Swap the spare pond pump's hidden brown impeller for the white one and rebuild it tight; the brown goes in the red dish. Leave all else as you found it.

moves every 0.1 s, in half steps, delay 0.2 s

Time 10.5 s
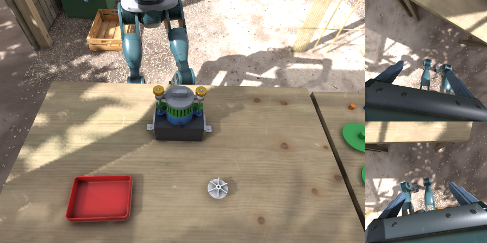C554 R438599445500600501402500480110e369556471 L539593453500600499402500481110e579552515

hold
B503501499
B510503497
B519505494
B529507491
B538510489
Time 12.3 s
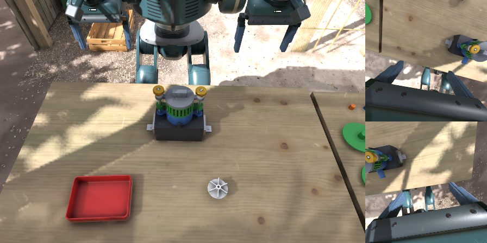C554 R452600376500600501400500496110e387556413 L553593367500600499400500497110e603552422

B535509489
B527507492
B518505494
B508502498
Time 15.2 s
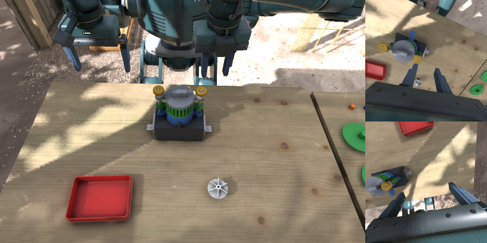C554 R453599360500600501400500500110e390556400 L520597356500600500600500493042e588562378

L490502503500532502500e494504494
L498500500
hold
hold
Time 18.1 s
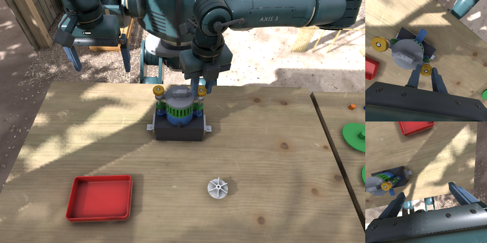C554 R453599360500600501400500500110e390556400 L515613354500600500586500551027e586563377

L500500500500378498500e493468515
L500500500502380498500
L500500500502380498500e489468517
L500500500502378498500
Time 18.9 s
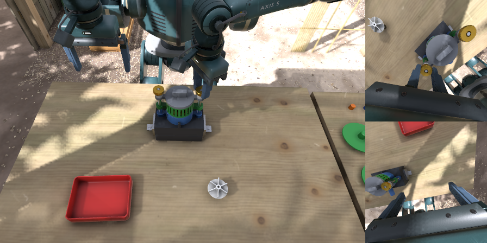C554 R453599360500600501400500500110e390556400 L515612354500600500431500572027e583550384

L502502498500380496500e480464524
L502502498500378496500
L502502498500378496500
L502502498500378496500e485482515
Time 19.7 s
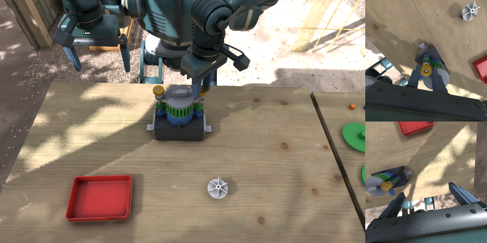C554 R453599360500600501400500500110e390556400 L515612354499600500454500411027e578541391

L504502500500482498510
L504502500500544500509
L502500500500596500500
L500500500500618500500e518534473
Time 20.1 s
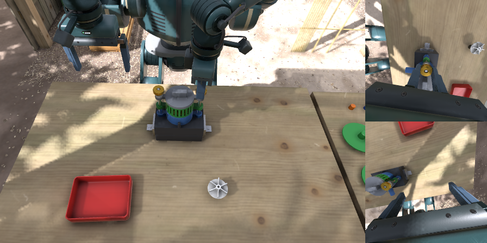C554 R453599360500600501400500500110e390556400 L515612354500600500479500402033e578540391

L498500500500622500500
L500500500500622500500e514534477
L500500500502622500500
L500500500502622502500e513532479
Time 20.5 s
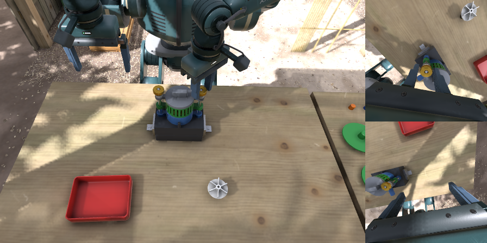C554 R453599360500600501400500500110e390556400 L515612354500600500412500452036e582548385

L500500500500620502500
L500500500500620502500
L500500500500620500500e507530483
L500500500500622500500
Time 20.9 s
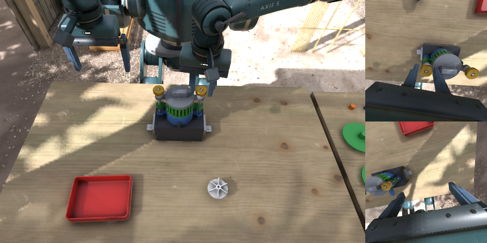C554 R453599360500600501400500500110e390556400 L515612354500600500412500548036e585555381

L498500500500622502500e503526486
L500500500500620502500
L500500500500620500500e503524488
L500500500500622500500
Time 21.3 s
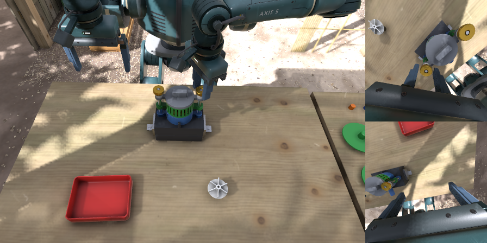C554 R453599360500600501400500500110e390556400 L515612354500600500472500596036e586561378

L498500500500622500500e501524488
L500500500500622502500
L500500500500622502500e501524490
L500500500500620500500
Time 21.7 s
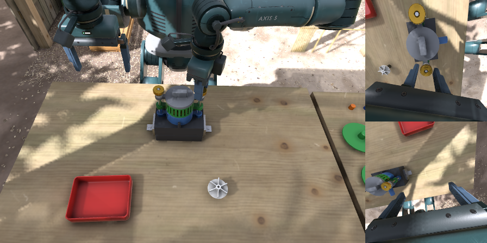C554 R453599360500600501400500500110e390556400 L515612354500600500566500575036e586567375

L500500500500620500500e497522490
L500500500500622500500
L500500500500622502500e497520492
L500500500500622502500
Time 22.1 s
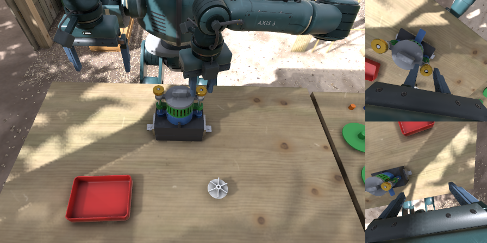C554 R453599360500600501400500500110e390556400 L515612354500600500600500496036e586572373

L500500500500612500482
L500500500500570500500
L500500500500526500500
hold
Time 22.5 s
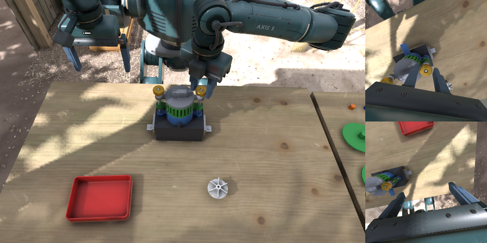C554 R453599360500600501400500500110e390556400 L515612354500600500570500429028e585576371

hold
hold
L500500500500450500500e502484506
L500500500500400500500
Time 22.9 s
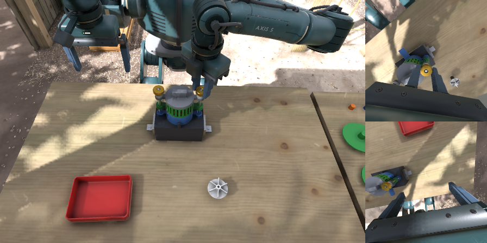C554 R453599360500600501400500500110e390556400 L515612354500600500568500427027e585577371

L500500500500380498500
L500500500500382498500e503476510
L500500500500380498500
L500500500500378498500e501474510
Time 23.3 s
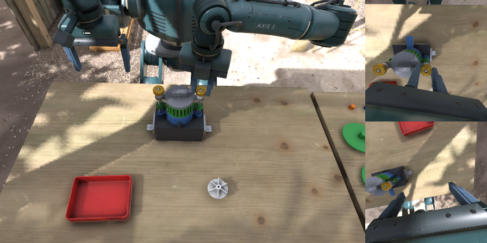C554 R453599360500600501400500500110e390556400 L515612354500600500600500498027e586572373

L500500500500378498500
L500500500500380498500e499474510
L500500500500378498500
L500500500500378498500e497472512
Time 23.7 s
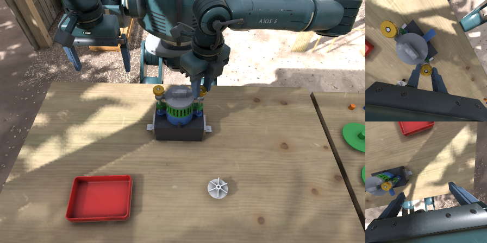C554 R453599360500600501400500500110e390556400 L515612354500600500555500584027e586567375

L500500500502380498500
L500500500502378498500e495470514
L500500500500380498500
L500500500500380498500
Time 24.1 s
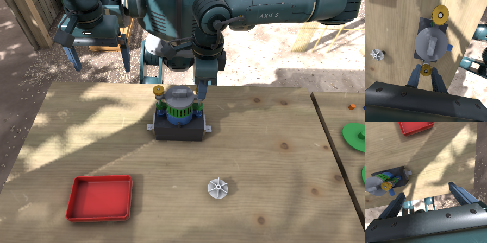C554 R453599360500600501400500500110e390556400 L515612354500600500480500598027e586561378

L500500500500380498500e493470517
L500502500500380498500
L500502500500378498500e491466519
L502502500500378498500
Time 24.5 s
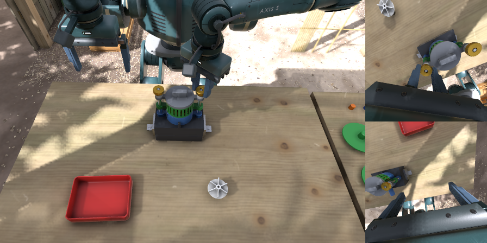C554 R453599360500600501400500500110e390556400 L515612354500600500407500536027e584555381

L502502500500378498500e487466521
L502502500500378498500
L502502500500378496500
L502502500500380496500e478464524
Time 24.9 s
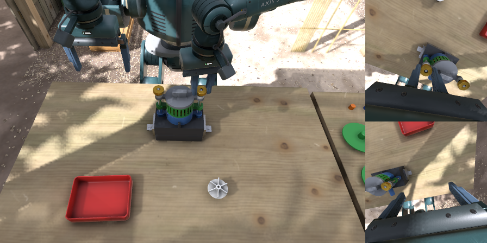C554 R453599360500600501400500500110e390556400 L515612354499600500409499459027e582548385

L502502500500378496500
L502502500500386496500e474464526
L502502500500428498500
L502502500500480498510
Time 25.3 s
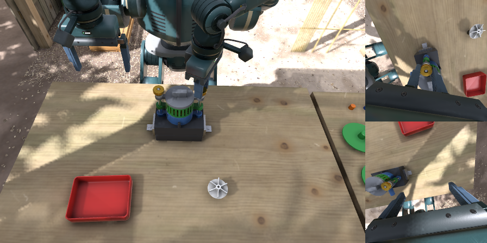C554 R453599360500600501400500500110e390556400 L515612354500600500480500402027e578540391

L502502500502544500509
L500502500502596500500e518528477
L500500498500618502500
L498498500500622502500e518534477
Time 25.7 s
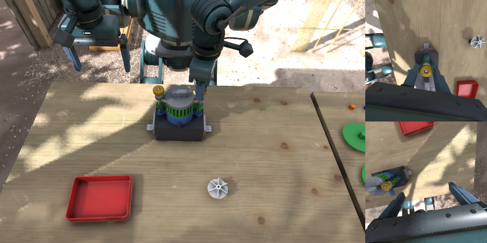C554 R453599360500600501400500500110e390556400 L515612354500600500442500418037e579543389

L500498500500622502500
L500500500500620502500e513532479
L500500500500622502500
L500500500500620500500e509530481
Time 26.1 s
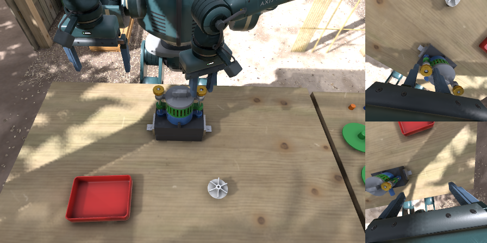C554 R453599360500600501400500500110e390556400 L515612354500600500401500483036e583550384

L500500500500622500500
L500500500500622502500e507528483
L500500500500620502500
L500500500500620500500
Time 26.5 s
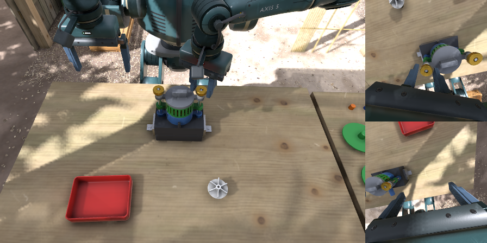C554 R453599360500600501400500500110e390556400 L515612354500600500426500567036e585557380

L500500500500622500500e503528486
L500500500500622502500
L498500500500622502500e501524488
L500500500500620500500
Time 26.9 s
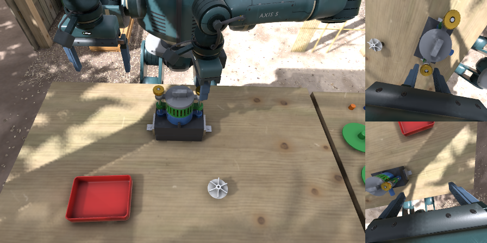C554 R453599360500600501400500500110e390556400 L515612354500600500517500599036e586563377

L500500500500620500500e499522490
L500500500500622502500
L500500500500622502500e499522490
L500500500500620500500
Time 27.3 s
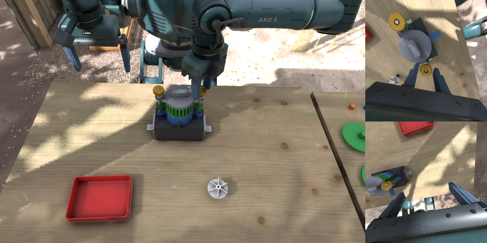C554 R453599360500600501400500500110e390556400 L515612354500600500581500558036e586569374

L500500500500622500500
L498500500500622502500e497522492
L500500498500622502500
L500500500500612500482e498516494
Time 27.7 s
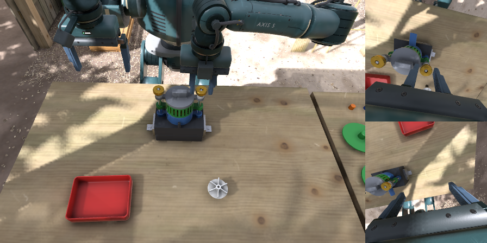C554 R453599360500600501400500500110e390556400 L515612354500600500596500473036e586574372

L500500500500570500500
L500500500500526500500
hold
L500500500500500500500
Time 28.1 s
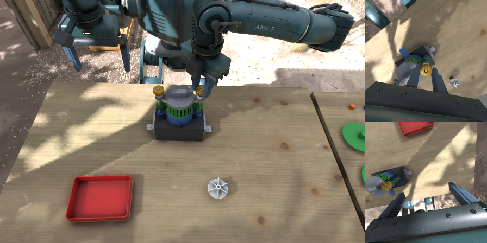C554 R453599360500600501400500500110e390556400 L515612354500600500569500427028e585576371

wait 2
L500500500500450500500
L500500500500400500500
L500500500500380500500e505476510
L500500500500380498500
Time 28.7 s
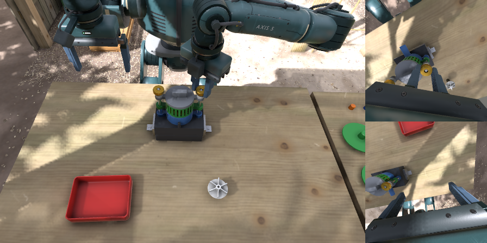C554 R453599360500600501400500500110e390556400 L515612354500600500594500466028e585575372

L500500500500378498500
L500500500500380498500e501474510
L500500500500378498500
L500500500500378498500e499474510
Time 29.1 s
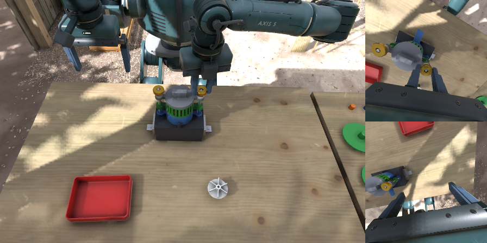C554 R453599360500600501400500500110e390556400 L515612354499600500586501552028e586570374

L500500500502378498500
L500500500502380498500e497472512
L500500500502380498500
L500500500502378498500e495470514
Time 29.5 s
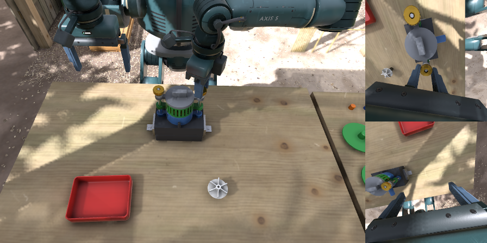C554 R453599360500600501400500500110e390556400 L515612354499600500525500597028e586564376

L500502500502378498500
L500502500500380498500
L500502500500378498500e493470515
L500502500500378498500
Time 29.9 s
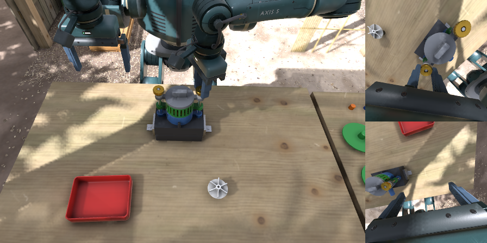C554 R453599360500600501400500500110e390556400 L515612354500600500440500580028e585559379

L500502498500380498500e491468519
L500502498500380498500
L502502498500378498500e487466521
L502502500500378498500
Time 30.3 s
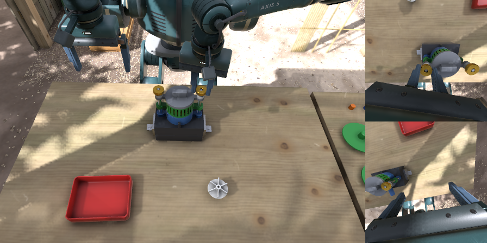C554 R453599360500600501400500500110e390556400 L515612354500600500400500503027e584552383

L502502500500380498500e484466523
L502502500500380498500
L502502500500380496500e478464526
L502502500500386496500
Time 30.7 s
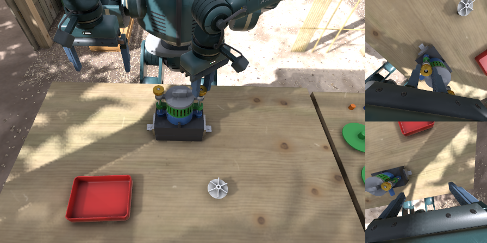C554 R453599360500600501400500500110e390556400 L515611354499600500435500424027e581545388

L502502500500426498500
L502502500500480498510
L502502500500544500509e505512490
L500500500500596500500
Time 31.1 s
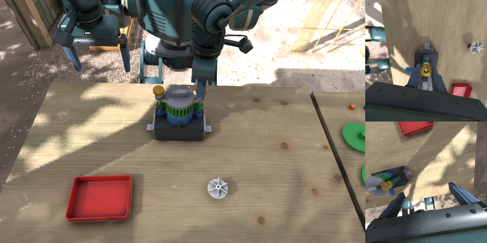C554 R453599360500600501400500500110e390556400 L515612354500600500483500401033e578540391

L500498500500618500500e518532475
L500500500500622502500
L498500500502620502500e516534477
L500500500502622500500
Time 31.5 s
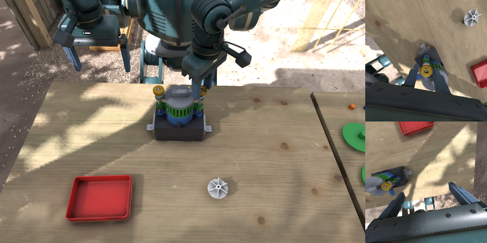C554 R453599360500600501400500500110e390556400 L515612354500600500419500442036e582547386

L498500500500622500500e511530479
L500500500500620502500
L500500500500620502500e509530483
L500500498500622502500
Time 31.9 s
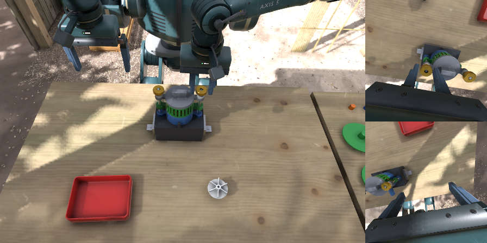C554 R453599360500600501400500500110e390556400 L515612354500600500407500538036e584554382

L498500500500622502500e505528486
L500500500500620500500
L500500500500620500500e503526486
L500500500500620502500
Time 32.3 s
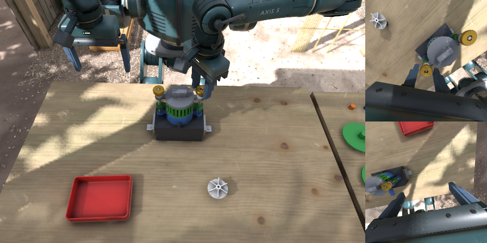C554 R453599360500600501400500500110e390556400 L515612354500600500462500592036e586560378

L500500500500620502500e503524488
L500500500500622500500
L498500500500622500500
L500500500500620500500e499524490
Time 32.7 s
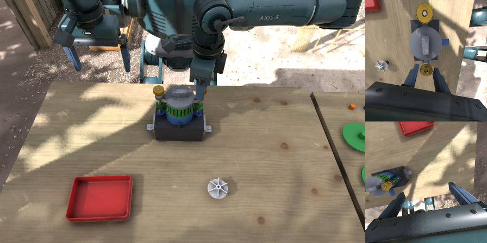C554 R453599360500600501400500500110e390556400 L515612354500600500548500588036e586566375

L500500500500622502500
L500500500500622502500e499520492
L500500500500620502500
L500500500500622502500e497520492
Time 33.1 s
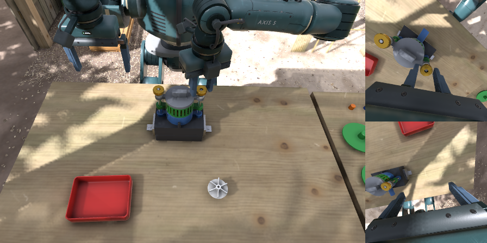C554 R453599360500600501400500500110e390556400 L515612354500600500598500518036e586571373

L500500500498620500500
L500500500498614500482
L500500500500572500500
L500500500500526500500
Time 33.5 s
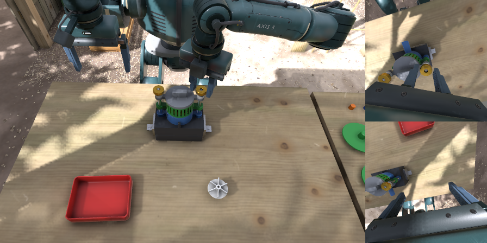C554 R453599360500600501400500500110e390556400 L515612354500600500576500435036e585576371

L500500500500504500500
hold
hold
L500500500500450500500e502484506
L500500500500400500500
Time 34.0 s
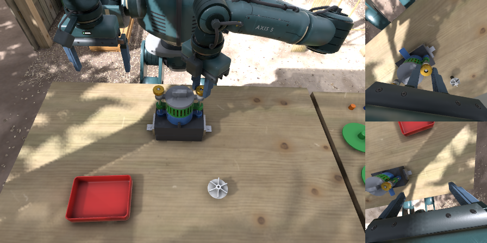C554 R453599360500600501400500500110e390556400 L515612354500600500568500427028e585577371

L500500500500380500500
L500500500500380498500e505476510
L500500500500380498500
L500500500500378498500e501474510
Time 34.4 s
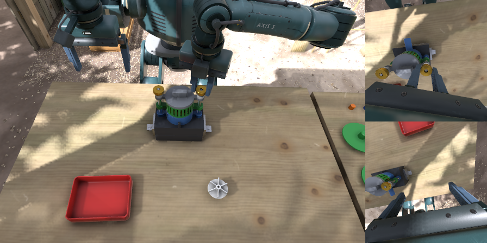C554 R453599360500600501400500500110e390556400 L515612354500600500599500487028e586572373

L500500500502378498500
L500500500502378498500e499474510
L500500500500380498500
L500500500500378498500e497472512
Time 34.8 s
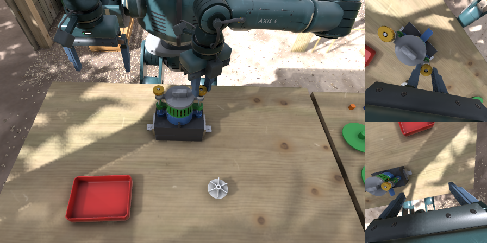C554 R453599360500600501400500500110e390556400 L515612354500600500572500569028e586567375

L500500500502380498500
L500500500502380498500e497472514
L500500500502378498500
L500502500500378498500e495470514
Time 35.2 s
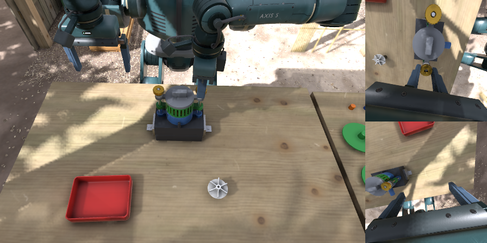C554 R453599360500600501400500500110e390556400 L515611354500600500491500600028e586561378

L500502500500380498500
L500502500500380500500e493470517
L500502500500378498500
L500502498500380498500e489468519
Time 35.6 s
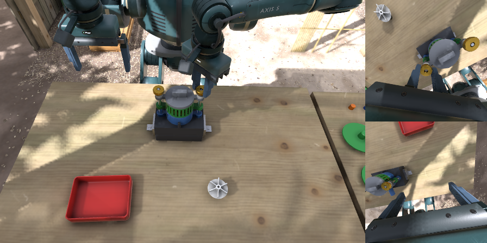C554 R453599360500600501400500500110e390556400 L515611354500600500417500555028e585555381

L502502498500380498500
L502502498500378498500e487466521
L502502500500378498500
L502502500500380496500e482466525
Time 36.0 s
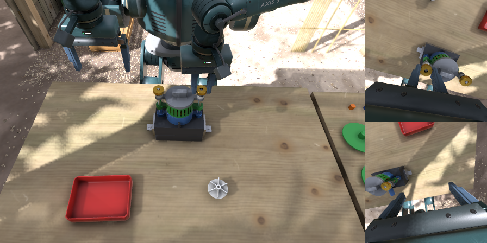C554 R453599360500600501400500500110e390556400 L515611354499600500409499459028e583548385

L502502500500380496500
L502502500500388496500e478466526
L502502500500428498500
L502502500500480498510
